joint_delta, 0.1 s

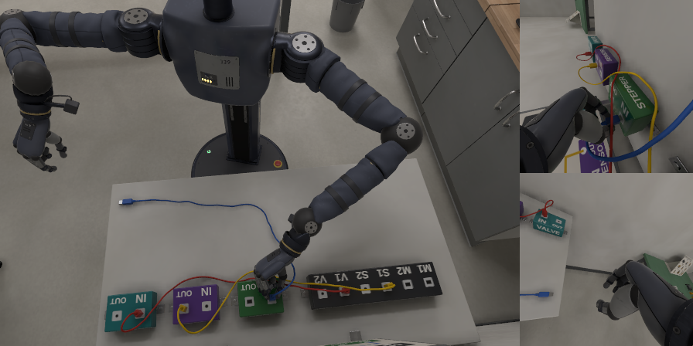R joints 94 83 -74 128 72 -85 56, 450 -351 235, -1 0 -100, 98 -20 -1, 14, tips 15 26 124, 15 67 126, 7 43 74, -10 40 66, -21 39 60. L joints 87 59 -107 101 29 -19 -3, 651 256 83, 75 25 -61, -31 95 1, 3, tips 15 -33 124, 16 -58 125, 6 -45 65, -10 -42 58, -22 -41 52. Torso joints 686. Base. Camera 735 228 985, -43 -7 -90, -19 98 1

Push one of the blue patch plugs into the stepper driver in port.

R500495500498499498501500t499500500i500500500m500500500r500500500l501500500 L482500505486489511503497t504465483i508535480m500500498r500499498l500500500 B500500500
